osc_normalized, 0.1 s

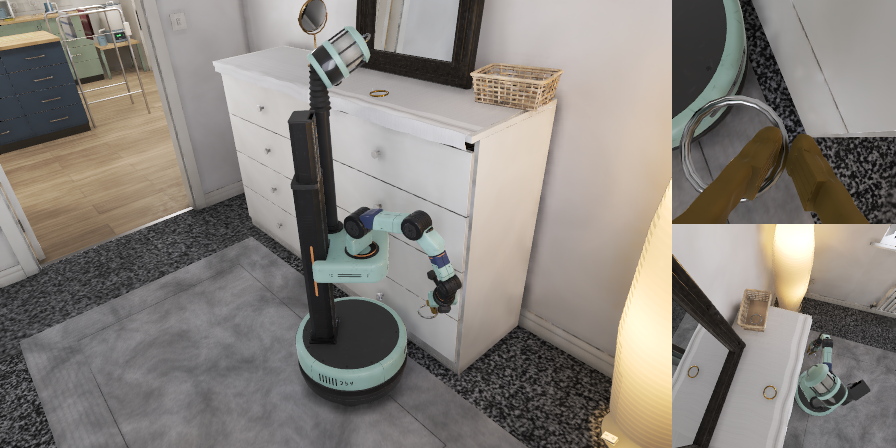R 312 -76 395, -9 49 -87, 99 17 -1, 6. Camera 175 -1303 1495, -13 84 -52, 99 10 -7

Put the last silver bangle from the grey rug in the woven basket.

[0.000, 0.000, 0.052, 0.000, 0.000, 0.000, 0.99]
